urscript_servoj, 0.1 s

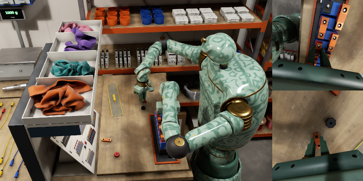R joints 101 47 -99 112 -123 98 79, 464 -206 42, 0 0 -100, 69 72 0, 15. L joints 93 29 -73 127 140 -131 -126, 363 86 130, 0 0 -100, 100 -1 0, 15. Torso joints 276. Base. Camera 558 1042 1077, -3 -79 -61, -100 6 -2
servoj([1.7591, 0.8217, -1.7301, 1.9476, -2.1413, 1.7185, 1.3710]) # right
rq_move(220) # right
servoj([1.6201, 0.5016, -1.2828, 2.2104, 2.4501, -2.2897, -2.1949]) # left
rq_move(220) # left
set_torso([0.276])
set_base([0.000, 0.000, 0.0000])

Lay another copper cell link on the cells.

servoj([1.8277, 0.7959, -1.6792, 1.9972, -2.1104, 1.8166, 1.4853]) # right
rq_move(237) # right
servoj([1.6235, 0.5031, -1.2810, 2.2113, 2.4536, -2.2887, -2.1951]) # left
rq_move(185) # left
set_base([0.000, 0.000, 0.0004])
